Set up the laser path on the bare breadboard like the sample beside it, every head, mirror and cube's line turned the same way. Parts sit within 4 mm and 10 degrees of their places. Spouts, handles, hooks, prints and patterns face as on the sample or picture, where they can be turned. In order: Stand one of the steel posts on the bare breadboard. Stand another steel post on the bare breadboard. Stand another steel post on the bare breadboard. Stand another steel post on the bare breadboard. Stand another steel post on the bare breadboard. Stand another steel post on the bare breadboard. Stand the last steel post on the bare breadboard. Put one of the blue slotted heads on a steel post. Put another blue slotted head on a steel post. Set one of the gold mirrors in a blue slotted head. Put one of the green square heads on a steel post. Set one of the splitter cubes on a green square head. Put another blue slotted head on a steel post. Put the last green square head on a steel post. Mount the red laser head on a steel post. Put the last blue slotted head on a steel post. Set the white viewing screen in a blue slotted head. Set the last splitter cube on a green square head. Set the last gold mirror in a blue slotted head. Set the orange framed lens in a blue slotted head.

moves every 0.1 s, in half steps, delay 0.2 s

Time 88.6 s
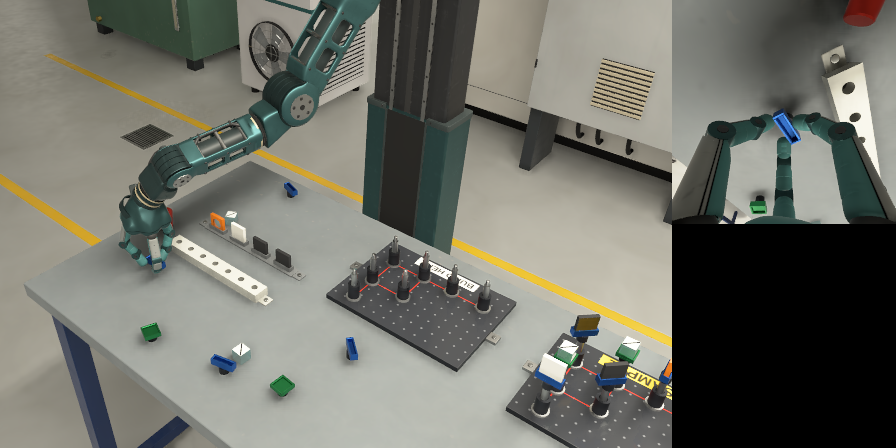C537 R414727521500600500599500490023t500479653i517510653m484509653e485651553

Rt500506499m500500499
Rt500506500m500500499
Rt500506499
Rt500502499i496498498m502499499
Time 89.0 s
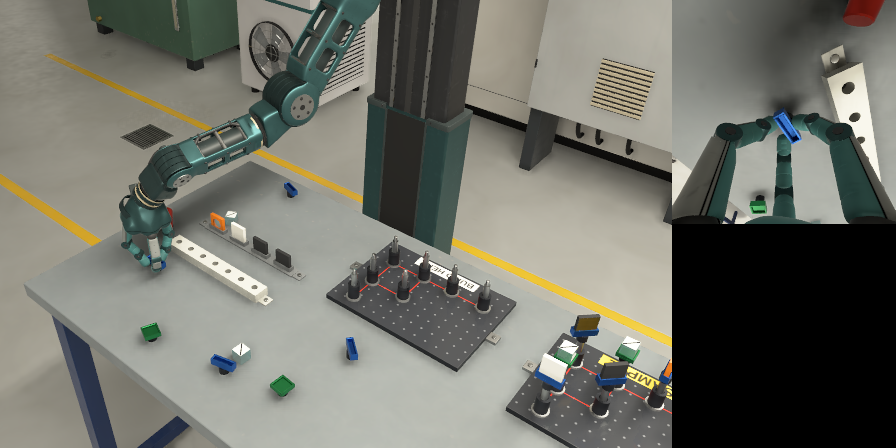C537 R414727521500600500599500490018t500485653i517510654m485508653e485651553

Rt500504497i491495496m507496497
R500498500t500504497i489494495m508496496
R500484500m506496497
R502470500i491495496m504498498
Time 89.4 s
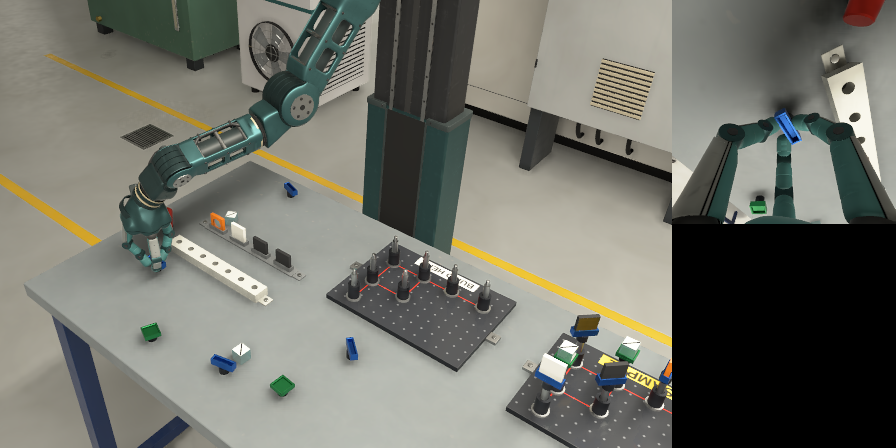C537 R414727521500600500599500490015t500487652i517510653m488507652e485651553

R517460497500496500500
R536456491500494500500
R566464484502490500500
R592474479502484500500
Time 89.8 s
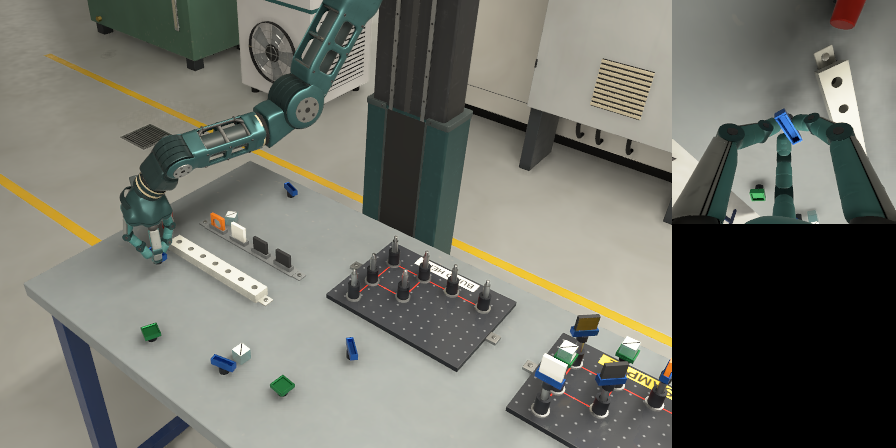C537 R417720521500600500600500492014t500487652i517510653m488507651e490654555

R607482476502482498500
R611482477500482498500i491494496m504499499
R611480477500482498500i491494496m504499499
R611480477502482498500i491494496m504499499
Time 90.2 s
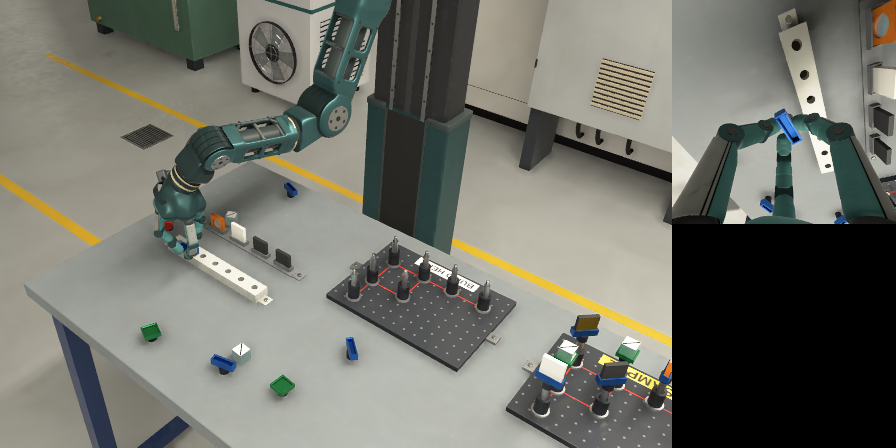C537 R438715516499600501600501504014t500487652i517510653m488507651e505661560

R609480474502482498500i491494496m504499499
R611482475500482498500i491494496m504500499
R611482475500482498500i491494495m504500498
R611480477500482498500i491493495m504500498
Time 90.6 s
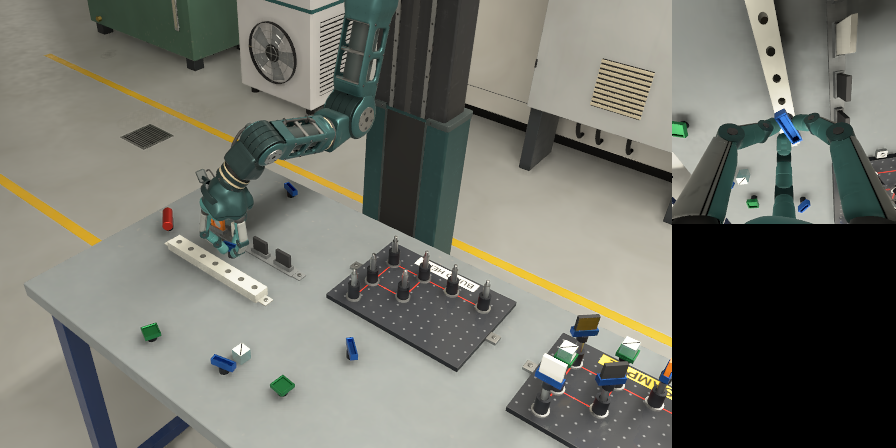C537 R461711512499600502599500517014t500487652i517510653m488507652e517665566

R611480477502482498500t501503499i491493495m504500498
R611482477502482498500t501503499i491493496m504500499
R611482475500482498500t501503499i491493496m504500499
R611482475500484498500t501503499i491493496m504500499
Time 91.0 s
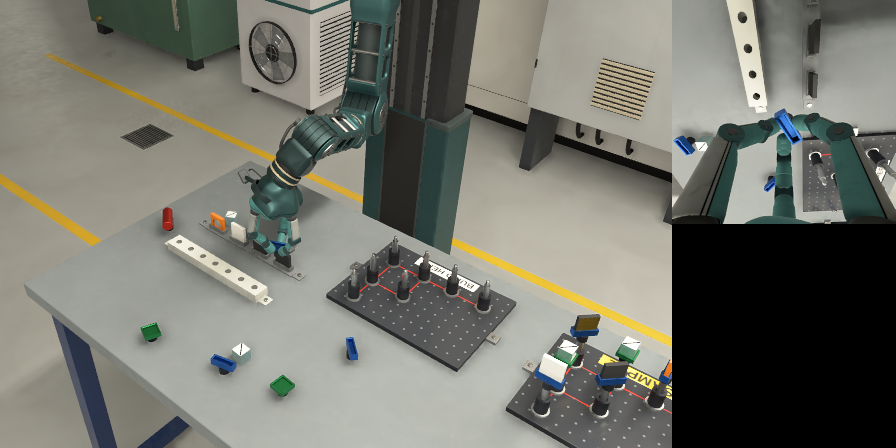C537 R485706507499600503595500530014t500487652i517510653m488507652e523666571

R611482475501484496500i491493495m504500498
R611484475503482496500i491493495m504500498
R611490475502482498500i491493495m504501498
R611498475500482498500i491493495m504501499
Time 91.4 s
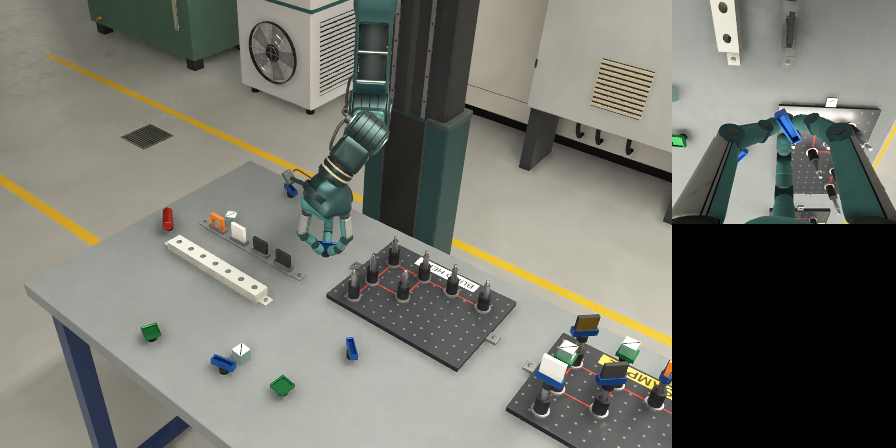C537 R508703503499600504591499542014t500487652i517510653m488507652e526666570

R609500476500484498500i491493495m504501499
R602500477501484496500i491493495m504501499
R585504482501488496500i491493495m504501499
R566508486500490498500i491493495m504501499
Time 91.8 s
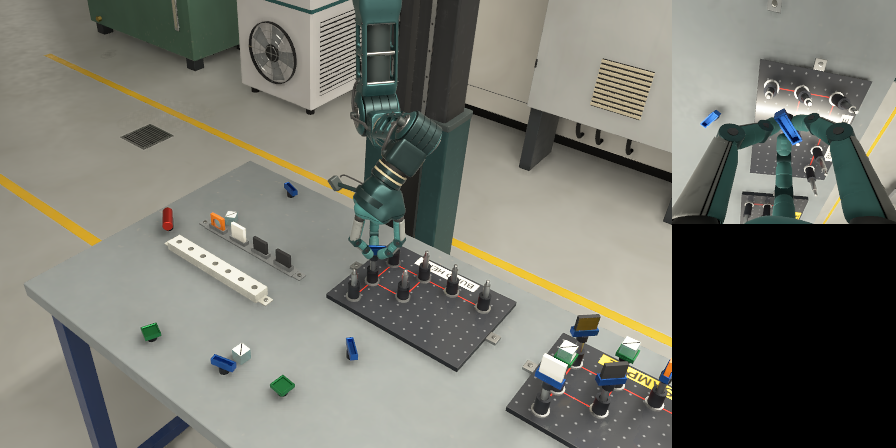C537 R531702498499600504585499553014t500487652i517510653m488507652e530665566

R540512492i491493495m504501499
R522512494500496498500i491493495m504501499
R509508498i491493496m504501499
Ri491492496m504501499
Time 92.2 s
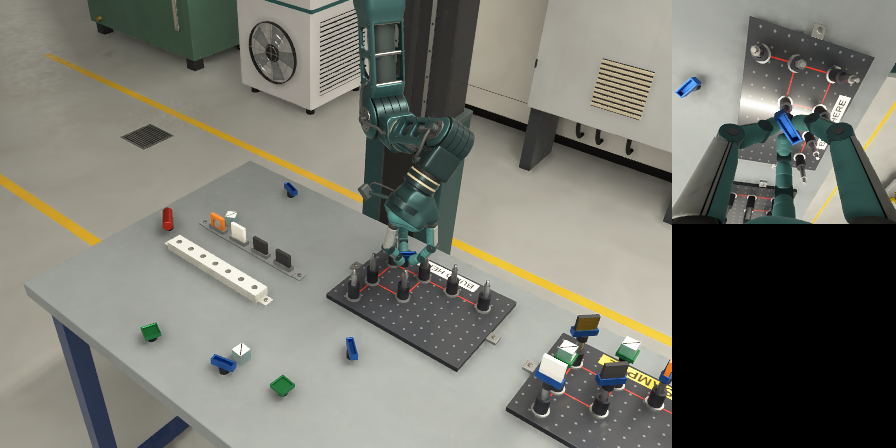C537 R541705496499600505582498557014t500487652i517510653m488507652e532664563

Ri491492496m504501499
Ri491492495m504501499
Ri491492495m504501499
R498504500500498500500i491492495m504501499
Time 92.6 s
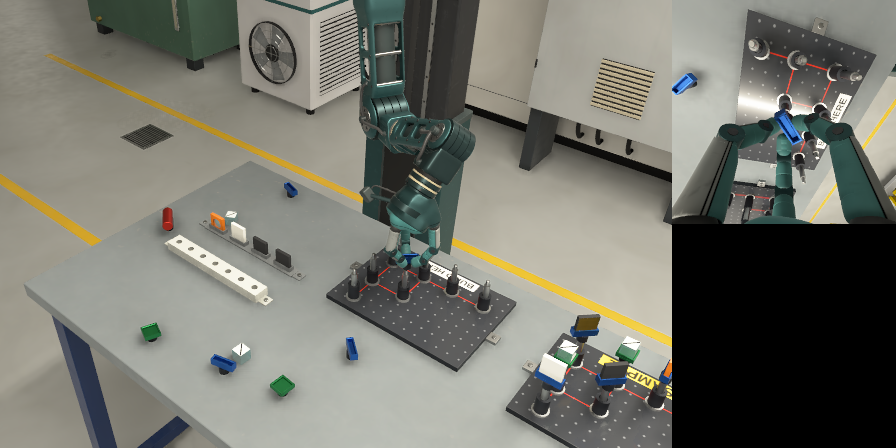C537 R541705496500600505582497557014t500487652i517510654m488507652e533664563

R498508500i491492495m504501499
R498510500498498500500i491492495m504501499
R498510500i491492495m504501499
R500512502i491492495m504501499
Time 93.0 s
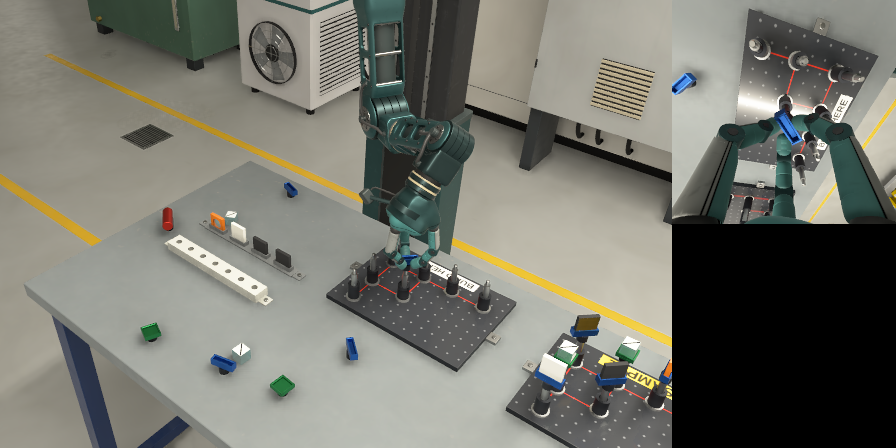C537 R541706496500600504581498558014t500487652i517510653m488507652e532664563

R500512500i491492495m504501499
R500512500i491492495m504501498
R500512500i491492495m504501498
R500510502i491492495m504501499
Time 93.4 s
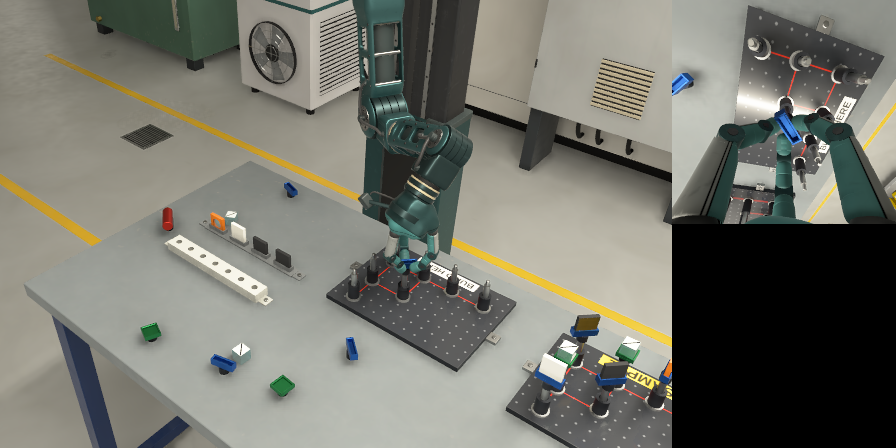C537 R541709496500600504581498558014t500487652i517510653m488507652e532665564

Ri491492495m504501499
R500502500i491492495m504501499
R500500500i491492495m504501499
Ri491492495m504501499
Ri491492495m504501499
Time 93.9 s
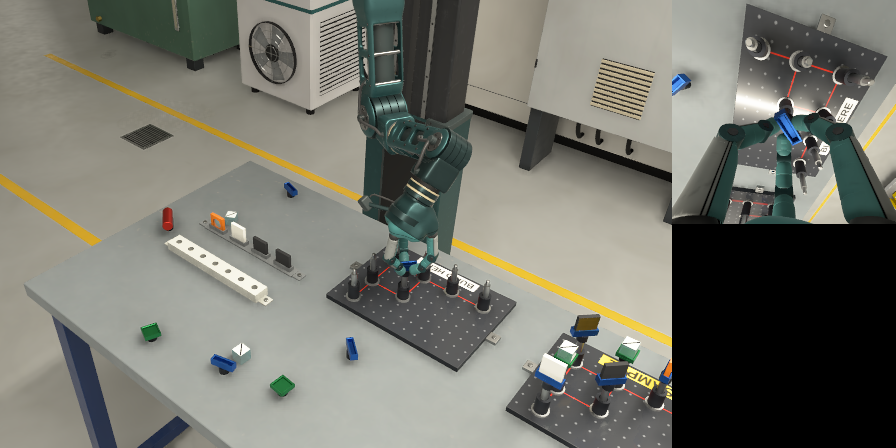C537 R541710496500600504581498558014t500487652i517510653m488507652e532665565

Ri491492495m504501499
Ri491492495m504501499
Ri491492495m504501499
Rt500502499i494495497m503501499
R500500498t500501500i499499500m501500500
R500498498t500499500i501500500m499500500
Rt500498500i501500500m498501500
R500494500t500497500i501501499m498501500
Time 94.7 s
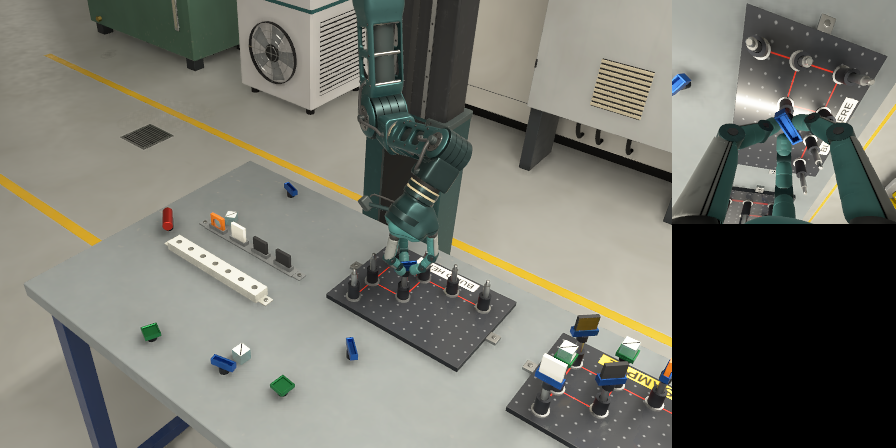C537 R541709496500600504581498558016t500487652i518511654m488507652e532665564

R500482500t500497500i501501499m497502500
R498472498t500492500i505503499m494504500
R493464493500504500500t500490500i506504499m492505500
R485464483500508500500i504502500m493504501
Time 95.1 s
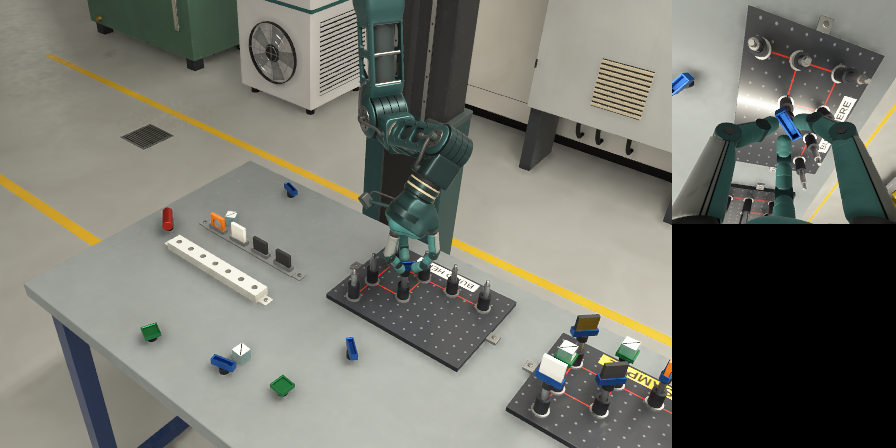C537 R541706496500600504581498558023t500482652i520512653m484509652e532665564

R470478464500514502500i501500500
R458498445500520502500
R448516433498526502500
R443530428498528502500
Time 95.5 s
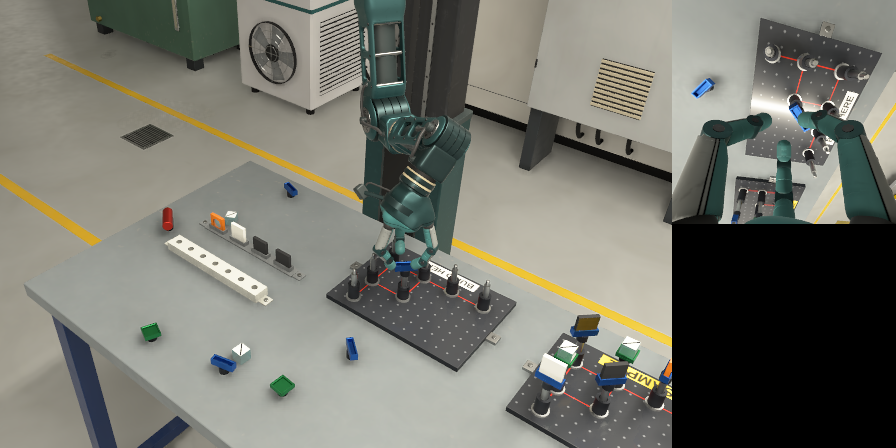C537 R535702489500600504587499550036t500474652i524514653m478513653e533663556

R443538426496528501500
R447542428496528501500
R451542436496526499500
R456536443498522500500
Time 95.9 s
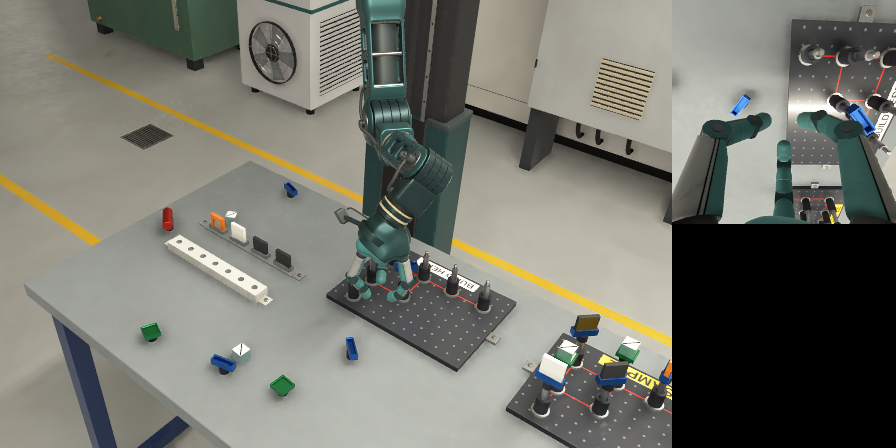C537 R524709474500600502595499531036t500474652i523513653m478513653e531658543

R464530454498518502500
R474522464498514502500
R484514479498510502500
R490508488498506500500
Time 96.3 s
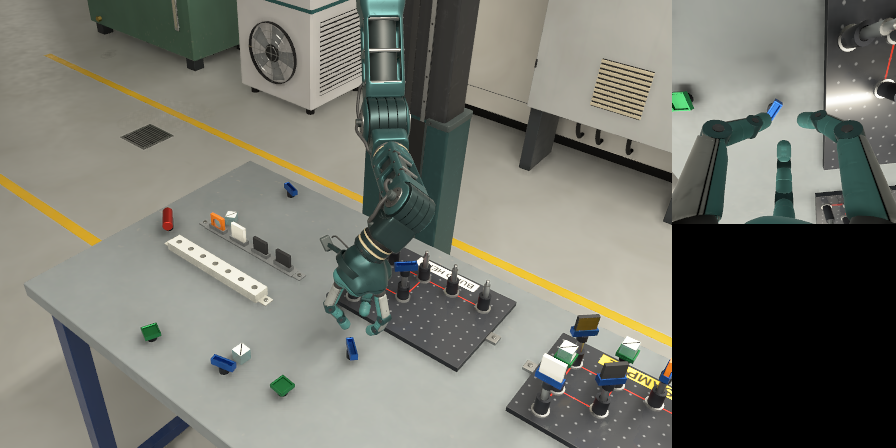C537 R516716463500600501598500518036t500474652i523513653m478513653e529652531

R495508495
R498506498
hold
hold
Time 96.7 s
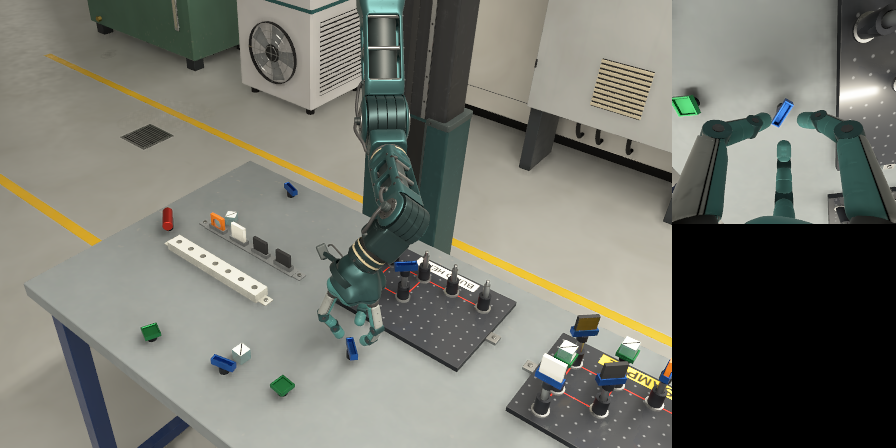C537 R515718461500600500599500515036t500474652i523513653m478513653e529650529

R502512500
R504524503
R504534503
R502538500
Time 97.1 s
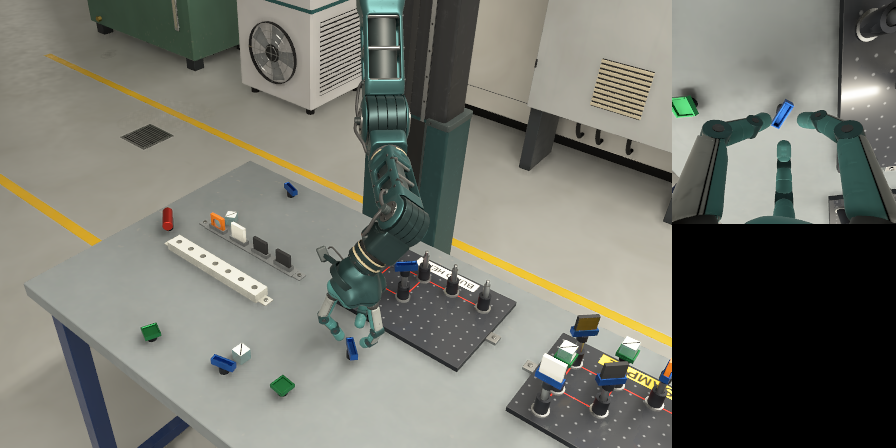C537 R515720461500600500599500515036t500474652i523513653m478513653e529650529

R500534500
R500524500
R500512500
hold
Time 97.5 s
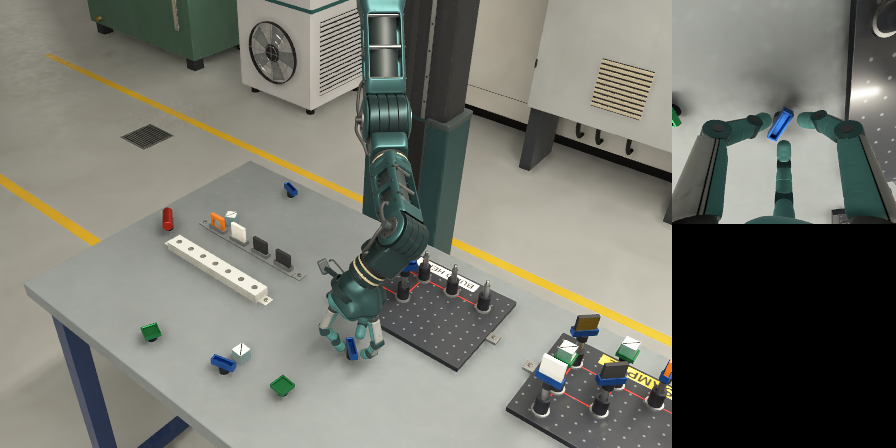C537 R515727462500600500599500515036t500474652i523513653m478513653e529648527

hold
Rt500503500i497498500m503498500
Rt500505500i495497500m505497500
Rt500505500
Rt500505500i495497500m505497500
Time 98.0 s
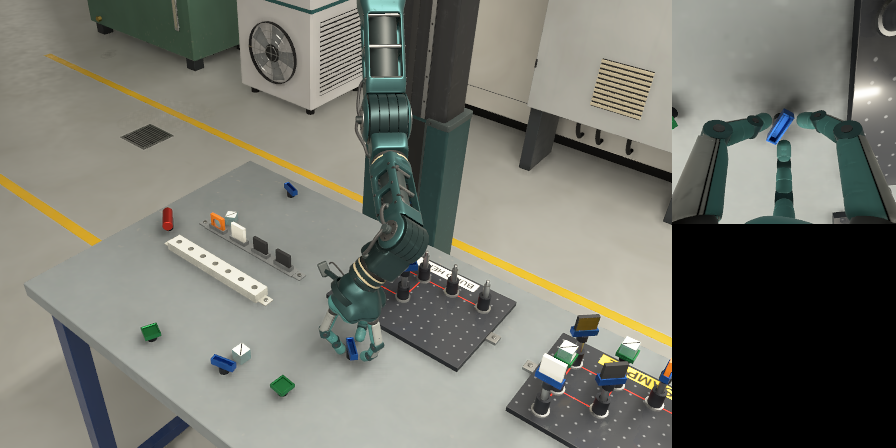C537 R515727462500600500599500515031t500477652i521512653m480512653e529648527

Rt500505500i495497500m505497500
Rt500505500i495497500m505497500
Rt500500499i495497500m501499500
Rt500499499i494497499m500500499
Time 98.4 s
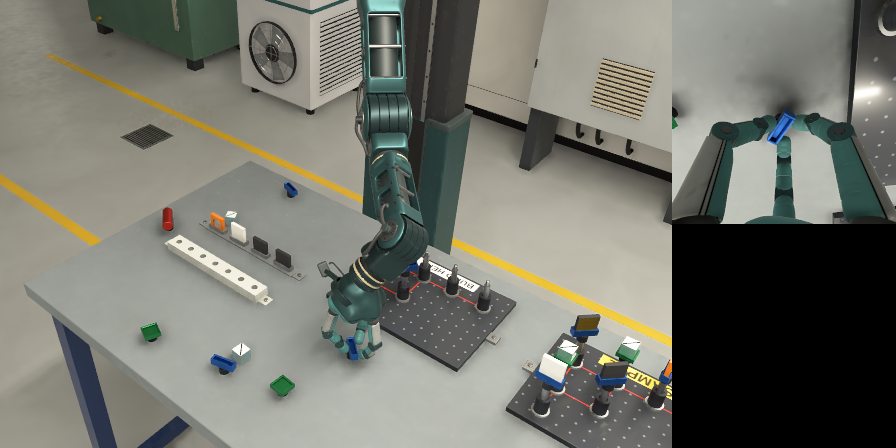C537 R515727462500600500599500515020t500481653i516509653m485509653e529648527

Ri494496499
Rt500504499i497498498m504498498
Rt500508498i495497497m508495497
Ri496498497
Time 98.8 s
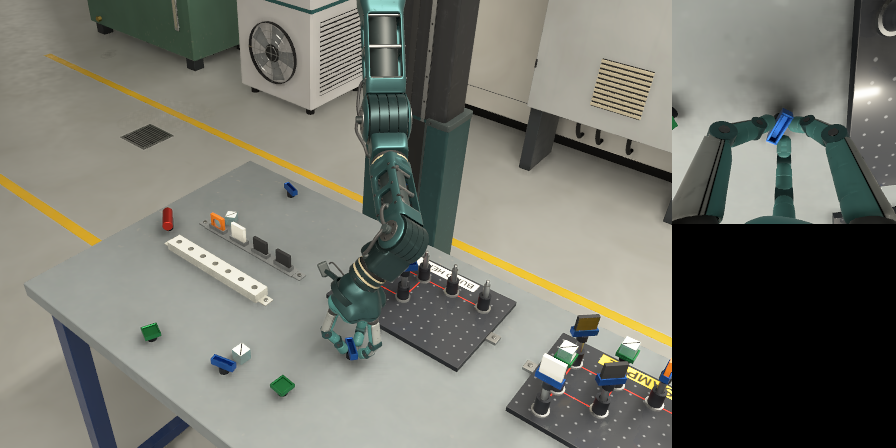C537 R515728462500600500599500515018t500479653i512507653m485509652e529648527

R500498500m505497498
R500486500t500506497i497497498
R500470502500498502500i497497498m503497498
R500454510500492502500i497497498m503497498
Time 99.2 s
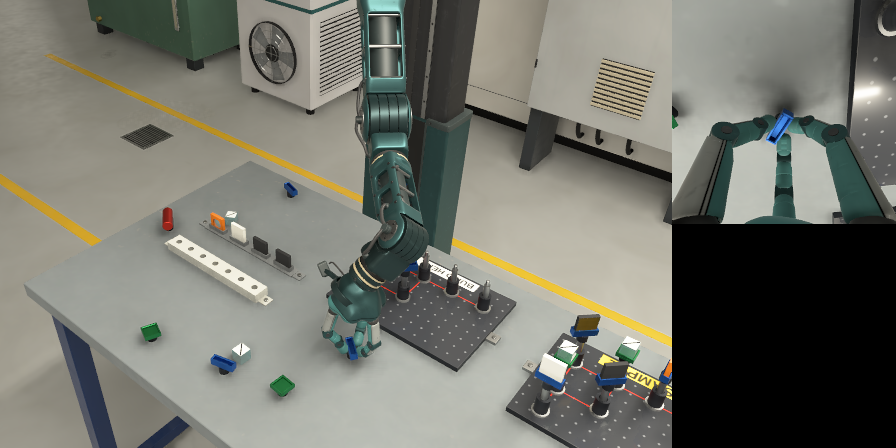C537 R515726462500600500599500515015t500480653i511507652m488507652e529648527

R499448524500486500500i498497498m503497498
R499450545500476500500i498497499m502497499
R500454561500468502500i498496499m502497499
R502456572500462502500i498496499m502496499
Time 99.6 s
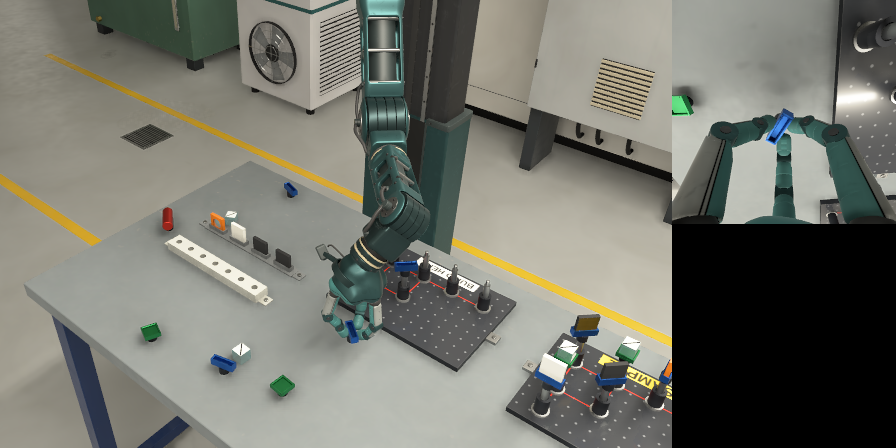C537 R515716466499600500597501525014t500480653i511507652m488507651e529655537

R502454574498460502500i498496498m502496498
R504454574500460502500i499496498m502496498
R506458574500460502500i499496498m502496498
R509470571500462502500i499496499m502496499
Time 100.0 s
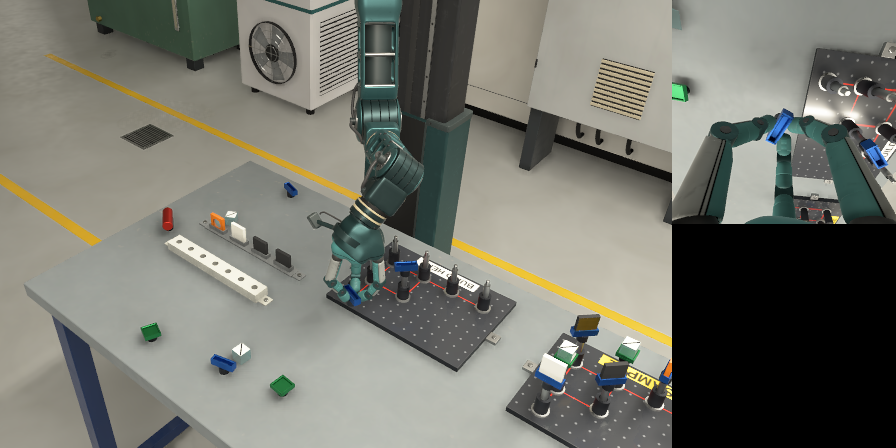C537 R515707481498600498586503551015t500480653i511507652m488507652e528663556

R507484567500466502500i499496499m501496499
R507496556500472502500i499496499m501496499
R506506544500476502500i499496499m501495499
R504514529500484500500i499496499m501495499
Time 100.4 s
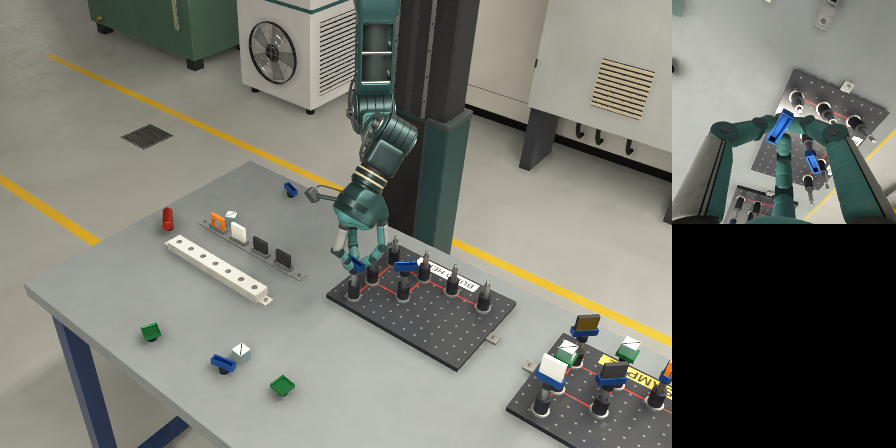C537 R517702495497600497571505571015t500480653i512507652m488507652e527666572

R503516517502492500500i499496499m502495499
Rt500507497i499496498m502495498
R500504500i499496499m501495498
Ri499496499m501495498
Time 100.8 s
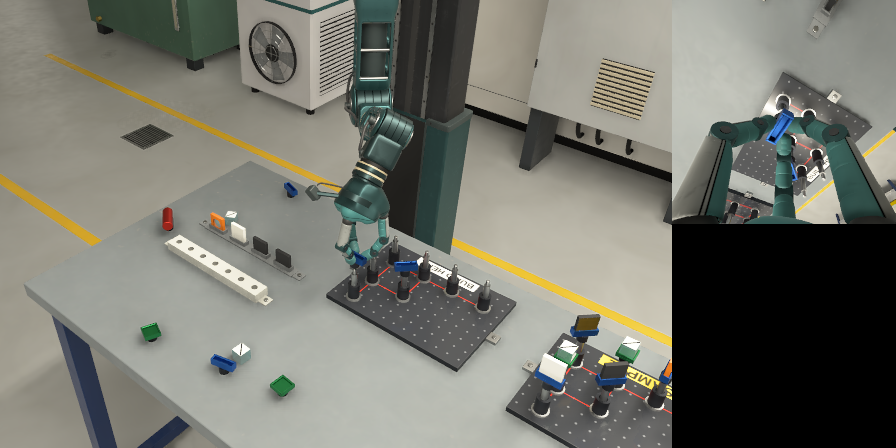C537 R517705500497600497565505576015t500480653i512507652m488507652e526666578

Ri499496499m501495498
Ri498496499m501495499
R500502500496500497500i498496499m501495499
R498506500497500495500i498496499m501495499
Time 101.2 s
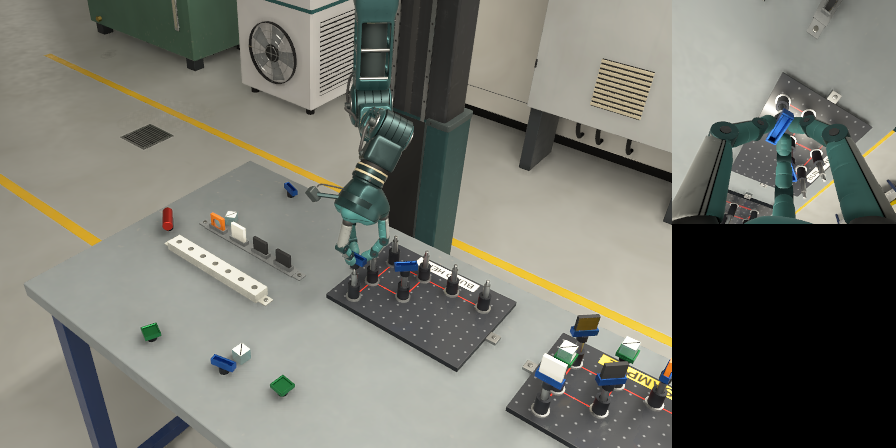C537 R517705500497600497565504576015t500480652i512507652m488507652e526666578

R498510500497500495500i499496498m502495498
R500512500i499496498m501495498
R500512500i499496498m501495498
R500512500i499496499m501495499
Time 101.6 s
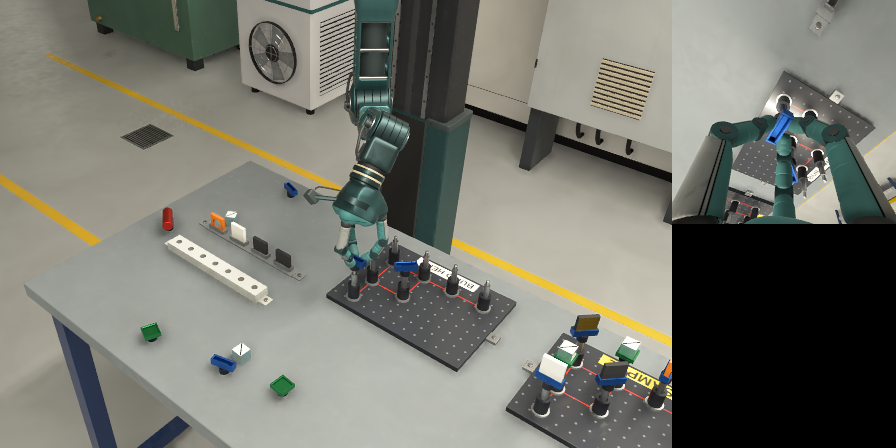C537 R517707500499600495565504576015t500480652i512507652m488507652e526666580

R500512500i499496499m501495499
R500512500i499496499m501495499
R500510500i498496499m501495498
Ri498496499m501495498
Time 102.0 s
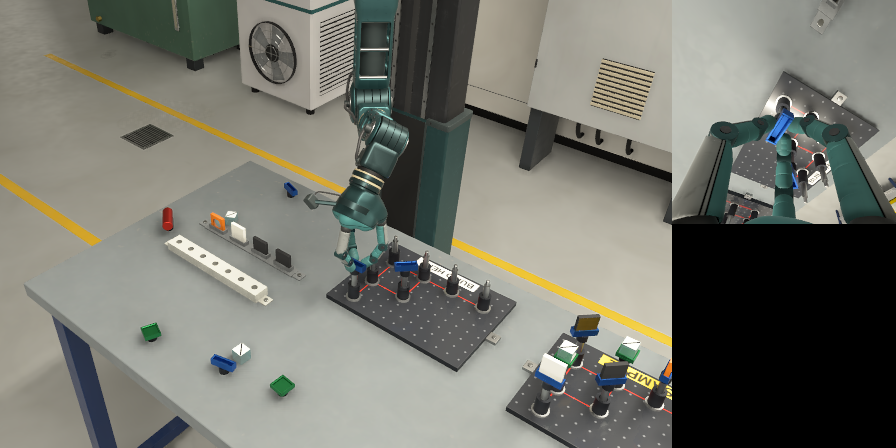C537 R517710500499600495565504576015t500480652i512507652m488507652e526666580

Ri499496499m501495499
Ri499496499m501495499
Ri499496499m501495499
Rt500505498i499497499m501497499
Rt500501500i500499500m500499500
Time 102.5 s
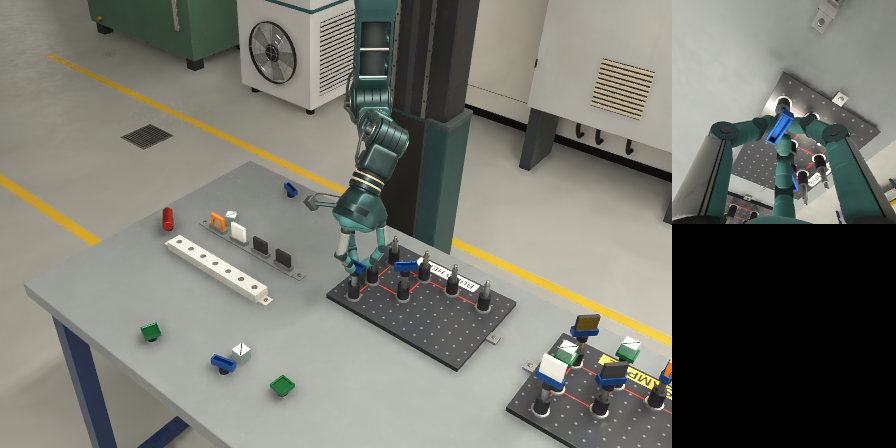C537 R517710500499600495565504576015t500480652i512507652m488507652e526666581

R500500500t500499500i501500500m499500500
Rt500499500i502501500m498501500
R500494500t500498500i502501500m498501500
R500482500t500498499i503502500m497502500
R498468502t500495499i507504500m493504500
R491458504500504500500t500497500i507504501
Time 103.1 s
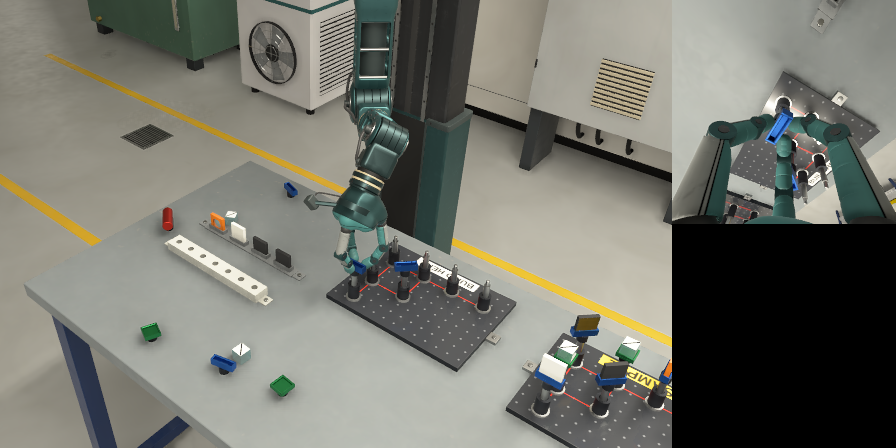C537 R517708500499600495565504576020t500477653i514508652m486508652e526666580

R482460511502510500500t500499501m495503501
R466478520502518498500t500501500
R450496529502526498500
R438506537502534498500
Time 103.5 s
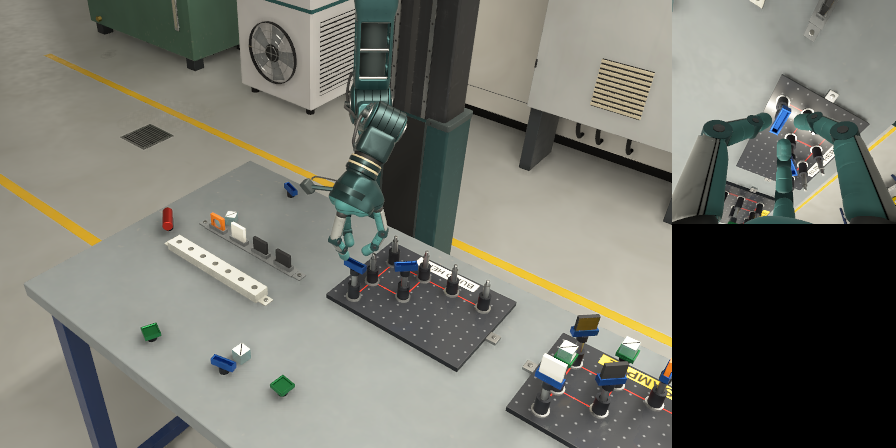C537 R513701502499600495570504571031t500475653i520512653m480512652e526666579

R431510540502538498500
R431514541502538500500
R432518544502538500500
R436520545502538500500
